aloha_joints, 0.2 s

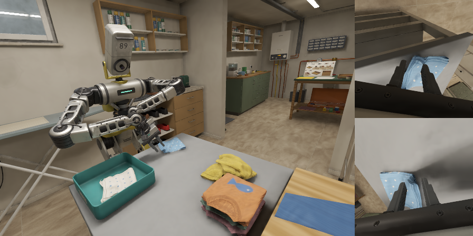R joints 64 38 -79 115 65 -64 -82, 406 -19 46, 19 46 -87, -32 -80 -50, 33. L joints 92 0 -112 117 76 -98 100, 301 34 42, 32 37 -87, 26 85 46, 33. Torso joints 339. Base. Camera 1044 -481 460, -69 66 -31, 71 70 -7
[1.613, -0.008, -1.955, 2.050, 1.323, -1.714, 1.745, 0.30, 1.111, 0.656, -1.383, 2.009, 1.134, -1.114, -1.439, 0.30, 0.339, 0.000, 0.000, 0.000]

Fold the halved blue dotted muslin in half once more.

[1.645, 0.074, -1.906, 2.124, 1.334, -1.645, 1.739, 0.42, 1.158, 0.669, -1.378, 2.047, 1.171, -1.187, -1.387, 0.42, 0.341, 0.000, 0.000, 0.000]
